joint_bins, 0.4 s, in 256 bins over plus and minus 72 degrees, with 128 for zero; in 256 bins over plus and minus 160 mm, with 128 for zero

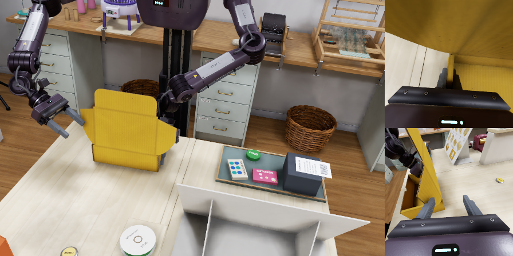R joints 68 46 -97 57 -27 51 42, 616 -209 148, 20 84 -50, 97 -23 1, 70. L joints 59 25 -95 78 -37 -45 123, 568 70 24, 52 0 -85, 1 -100 0, 9. Torso joints 907. Base. Camera 1446 263 804, -81 -8 -57, -15 99 8

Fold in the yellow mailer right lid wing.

134 117 120 121 125 147 120 163 128 128 128 128 128 128 128 17 128 128 128 128
